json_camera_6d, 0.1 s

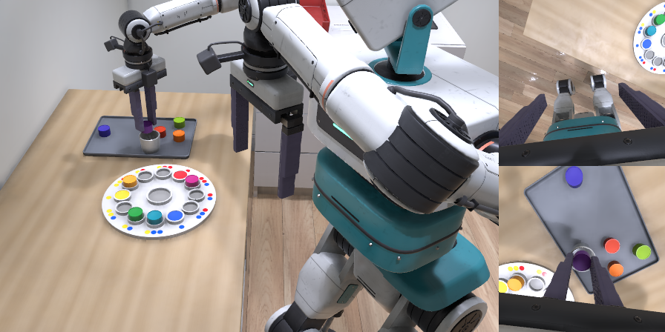R -267 -112 1332, -2 80 60, 64 -45 62, 30. L 20 -1 824, -2 80 59, -50 -52 69, 128. Base. Camera 790, 2 -80 -59
{"right": {"position": [-0.267, -0.112, 1.332], "rotation": [-0.764, -0.401, 0.505, 0.644, -0.449, 0.619], "gripper": 0.030}, "left": {"position": [0.020, -0.001, 0.824], "rotation": [-0.865, 0.288, -0.412, -0.502, -0.520, 0.691], "gripper": 0.128}, "base": [0.000, 0.000, 0.000]}

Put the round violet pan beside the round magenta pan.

{"right": {"position": [-0.236, -0.085, 1.298], "rotation": [-0.765, -0.393, 0.511, 0.644, -0.446, 0.621], "gripper": 0.000}, "left": {"position": [0.020, -0.001, 0.824], "rotation": [-0.865, 0.287, -0.412, -0.502, -0.521, 0.690], "gripper": 0.128}, "base": [0.000, 0.000, 0.000]}
